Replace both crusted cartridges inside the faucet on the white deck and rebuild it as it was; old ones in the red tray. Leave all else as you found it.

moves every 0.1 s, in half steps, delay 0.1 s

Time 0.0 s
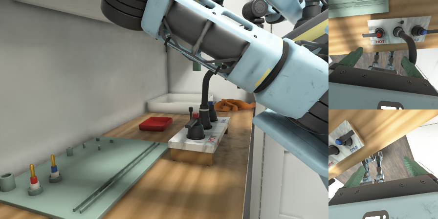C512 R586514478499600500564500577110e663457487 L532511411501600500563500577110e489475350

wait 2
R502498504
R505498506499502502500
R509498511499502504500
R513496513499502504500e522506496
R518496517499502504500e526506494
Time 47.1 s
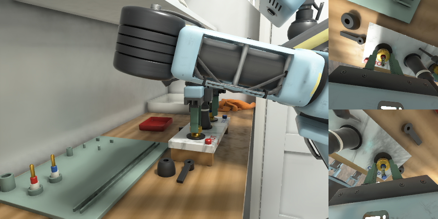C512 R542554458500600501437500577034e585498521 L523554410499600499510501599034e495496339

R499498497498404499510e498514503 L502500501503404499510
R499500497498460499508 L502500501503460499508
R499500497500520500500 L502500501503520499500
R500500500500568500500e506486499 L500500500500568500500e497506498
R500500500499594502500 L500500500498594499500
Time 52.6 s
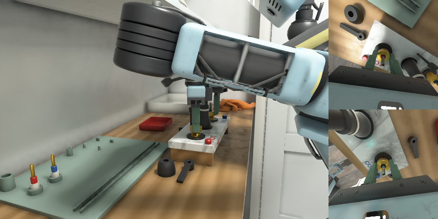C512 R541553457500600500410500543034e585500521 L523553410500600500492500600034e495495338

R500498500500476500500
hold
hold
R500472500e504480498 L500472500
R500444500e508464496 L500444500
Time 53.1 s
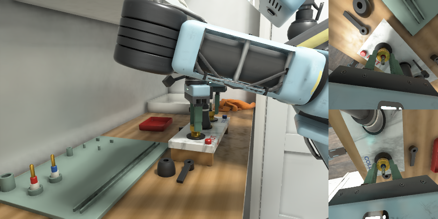C512 R541551457500600500408500540034e585499521 L523551411500600499489501599034e496494338

R500428500 L499428497
R497432508 L493432495500504500500e512466489
R485454529 L471454490500514500500
R476486549 L448484484500526500500
R472516558 L439516480500532500500
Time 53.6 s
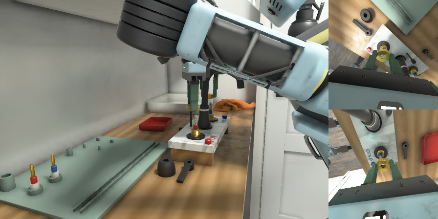C512 R539537463500600500408500540034e588494521 L517538408500600500499500600034e498489334

R473532557 L440532481500530500500
R484546538 L461546486499520502500
R493552517 L483554493
R499556504e501520506 L496556499500502500500
R500554500 L499554502
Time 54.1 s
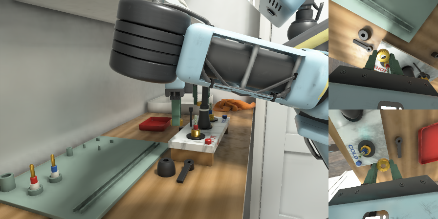C512 R535549471500600500408500540034e590501525 L508550406500600500515500599034e495498329

R501548498 L501550498e496520502
R501542498 L500540500e497514501
R500524500 L500524500e499506504
R500508500500500500512 L500508500500500500512
hold
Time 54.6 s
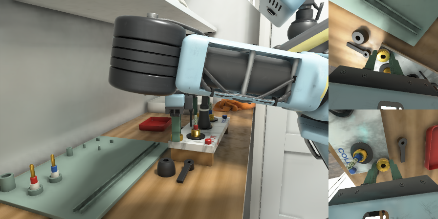C512 R535558471500600500408500540042e590505525 L508559406500600500514500599041e495502330

hold
hold
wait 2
R500490500 L500468500
R500480500 L500436500
R500470500 L500416500
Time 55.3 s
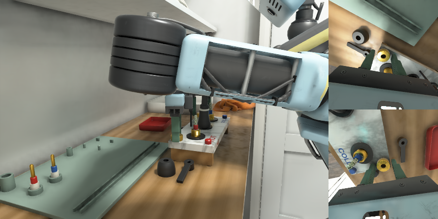C512 R535556471500600500408500540046e590504525 L508552406500600500514500599046e495499329

R500466500 L497416498500500500497
R500458500 L473436489
R500456500 L447464478e507490476
R500458500 L422488466498500499500e505502467
R498462499500500500497 L406504460498500499495e504512466
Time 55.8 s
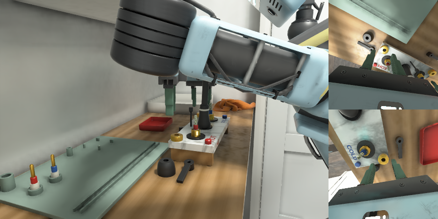C512 R535546471500600500408500540046e590499524 L501538402500600500515500599043e497494325

R501466498 L398512457
R502470494500500500497 L397512456499500502496
R507476486 L398512457
R510482478500500500496 L396512458
R513490470 L396512458
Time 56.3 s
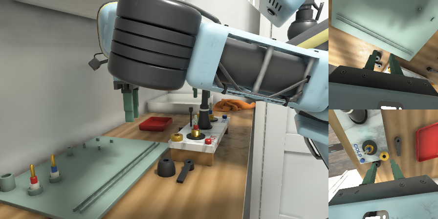C512 R536538469500600500408500540036e589495523 L473541391500600500515500599034e497499319

R514496469500500500495e492484490 L398512457500500500494
R514500469 L397512459
R513500470500500500497 L399510460
R512500475 L410514465
R510500478 L424516470
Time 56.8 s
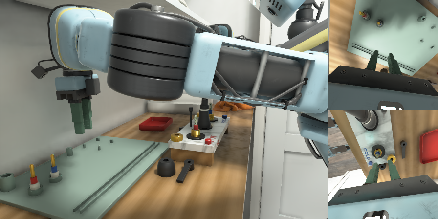C512 R540537460500600500408499540028e587493520 L444544379501600500515500599028e496502323

R508500481 L449526482
R506500487 L474534492499500502497
R503500492 L491524499
R502500497498500499497
R500500500498500499497
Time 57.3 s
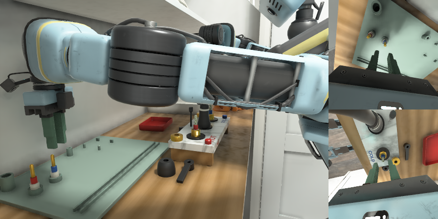C512 R541537457500600500408500540028e586492519 L437550376500600500515500599025e495505326

hold
hold
hold
R500516500 L486512503
R500530500 L474524506
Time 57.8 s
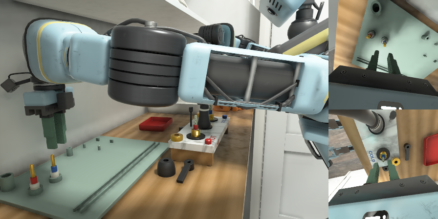C512 R542540457500600500408500540025e586493520 L435552376500600500515500599025e494505327

R500540500 L478536507
R500540500 L488540504
R501534498 L496540499
R501526498 L498534499
R500516500 L501520498
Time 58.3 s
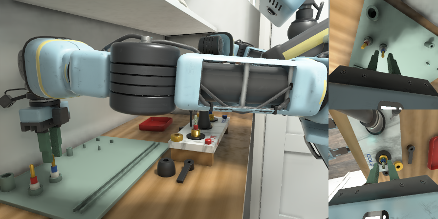C512 R541548457500600500408500540025e585498521 L432561377500600500515500599025e493510330

L500506500
hold
hold
R500500500500500500475 L500500500500500500475
hold
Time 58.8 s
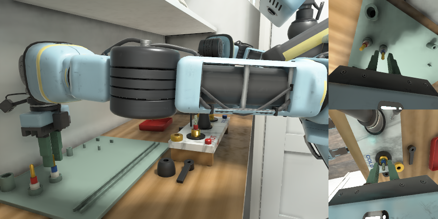C512 R541549457500600500408500540014e585499521 L432561377500600500515500599017e493510330

hold
hold
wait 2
R500490500
R500478500e502484497
R500468500e503478495
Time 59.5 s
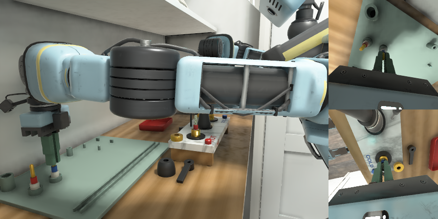C512 R541547457500600500408500540006e585497520 L432561377500600500515500599007e493510330

R499462502e503476495 L500496500e499492497
R496464502 L500472500e503478499
R493466507 L502442501e502470504
R485478514 L505426503
R478488521 L509424511500496500500
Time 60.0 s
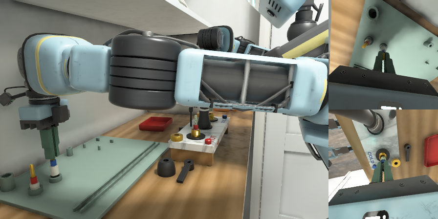C512 R540538458500600500408500540006e586492520 L433553377500600500515500599007e494505331

R472506527 L528450534500490500500
R466510532 L545470558500484500500
R464514536 L560486572500478500500
R461514536 L564492580500476500500
R461514536 L569496583500474500500
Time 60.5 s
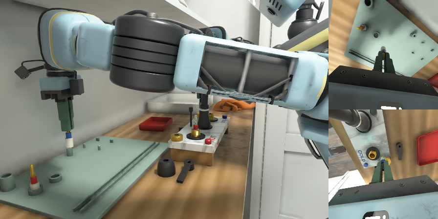C512 R531540467500600499408501540006e585496520 L445543392499600500499500600007e494501334

R461514536 L569496583500474500500e502486533
R461514536e494508498 L569496583503474499500
R462514535e493502495 L569494583503474499500
R462514535 L569494583500474500500
R462516535 L569498583500474500500
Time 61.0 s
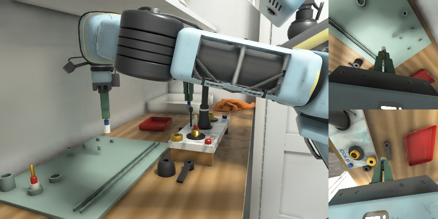C512 R521544476500600500408501540006e583499520 L462542413500600500477500597007e495498345

R461512536 L568492585502476501500
R461516536 L567494582500476500500
R461514536 L567496582500474500500
R461514536 L569496583501474498500
R461514536 L570496582503474499500
